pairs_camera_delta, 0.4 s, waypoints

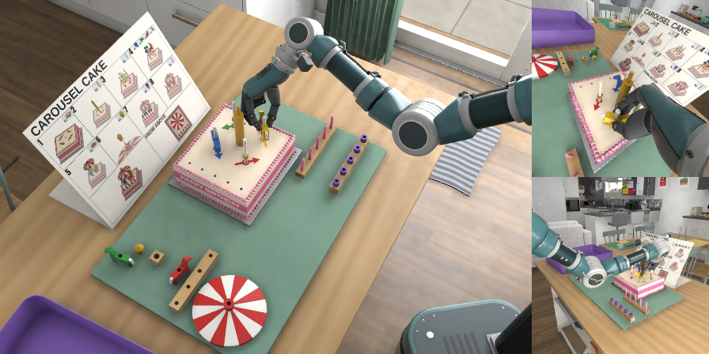R -7 -124 1307, 6 83 55, -99 13 -8, 9, tips 15 34 124, 24 57 126, 6 59 125, -10 43 56, -22 42 51. Base. Camera 1143, 0 -57 -82

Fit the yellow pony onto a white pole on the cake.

position x=+0 y=+6 z=+7 rotation rx=+0.1 ry=-0.1 rz=+0.1 grip=-9 thumb thumb_x=+2 thumb_y=+15 thumb_z=-5 index index_x=-2 index_y=-9 index_z=-3 middle middle_x=+0 middle_y=-5 middle_z=-2 ring ring_x=+1 ring_y=-1 ring_z=+0 little little_x=+1 little_y=-1 little_z=+1 | base forward=+0 left=+0 turn_left=+0.0
